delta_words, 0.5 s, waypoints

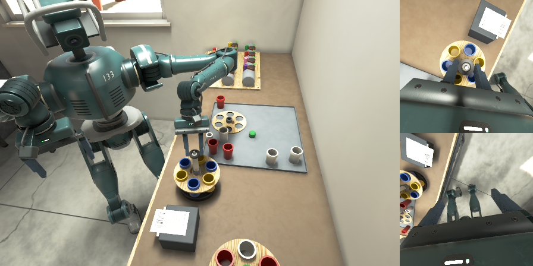R -378 443 375, 0 100 0, -89 0 -46, 110. L -56 577 515, 1 90 -43, -100 0 -4, 37. Base. Camera 777, -4 69 72, 100 6 0

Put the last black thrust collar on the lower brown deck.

L down 67 close 11 B500500500
